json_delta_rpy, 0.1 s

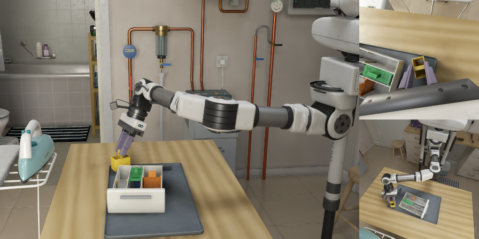R 869 -204 84, 42 18 -89, 40 -92 0, 27. Camera 850 1208 604, -12 -95 -28, -99 12 1

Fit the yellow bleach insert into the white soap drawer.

{"arm": {"position": {"x": -0.1, "y": 7.3, "z": 13.2}, "rotation": {"roll": -0.7, "pitch": -0.2, "yaw": 3.8}, "grip": 0.20}}
